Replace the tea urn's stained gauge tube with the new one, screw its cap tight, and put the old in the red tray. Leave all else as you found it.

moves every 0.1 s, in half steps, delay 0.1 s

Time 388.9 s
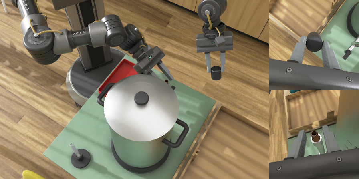C559 R532710381566550444435500424036e426672394 L571693383519587454405528512033e563627476

R500500500500500500473
hold
hold
hold
hold
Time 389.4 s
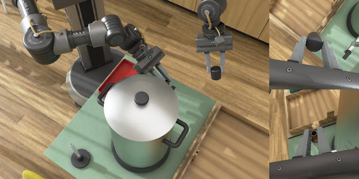C559 R532710381566550444435500424013e426672394 L571693383519587454405528512033e563627476

hold
R500486500
R499460502
R501432503e510452503
R501416503
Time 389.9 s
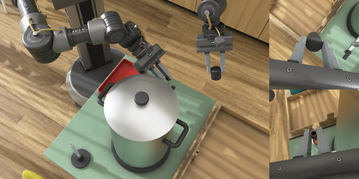C559 R532705381566550444435500424013e426670395 L571694383519587454405528512033e563627476

R500408500
R500408500
R500406500
R500408500
R497412501
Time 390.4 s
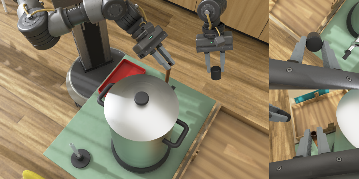C559 R532680381566550444435500424013e429652397 L571694383519587454405528512033e563627476

R496422503
R490444506503500499500e496454509
R482468514509502495500e486464502
R466494524515502492500e466470493
R452518535524504487500e450478485
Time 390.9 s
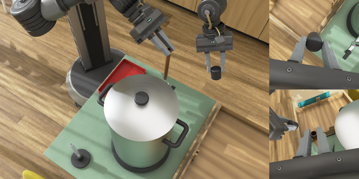C559 R528668385567551446435506425013e426641398 L571694383519587454405527512033e563627476

R443538541528506487500e440478482
R438552541533508487500e443482484
R442562539534510490500e449498482
R446570534536512490500
R450572529537514493500
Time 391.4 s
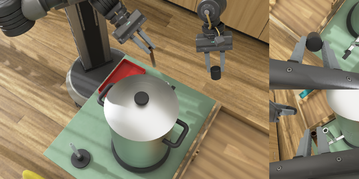C559 R513681394569557456431534436013e413640394 L571693383519587454405528512033e563627476

R453572524536516495500e471520486
R457568521535516497500e473508491
R458566522534516499500
R459566520535518501500
R463564518534520503500
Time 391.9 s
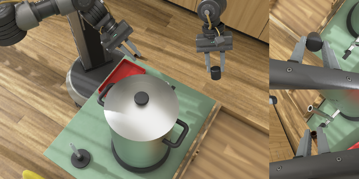C559 R503697400566566464425551457013e407644391 L571693383519587454405528512033e563627476

R464562514534520503500
R466562515532520502500
R466560515531520504500
R466558515532520507500
R469554514532520507500
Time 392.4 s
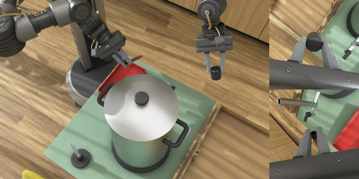C559 R493715404557578475418557491013e403655388 L571693383519587454405528512033e563627476

R472552511532520507500
R472554511531520508500
R472552511531520508500
R474550512531520508500e484526497
R474548512531520508500
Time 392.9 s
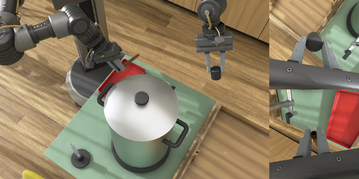C559 R487727407549586487416551519013e400662387 L571694383519587454405528512033e563627476

R475546510531520508500
R476544508531520508500
R476546508531520508500
R479546508531520510500
R479546508531520510500
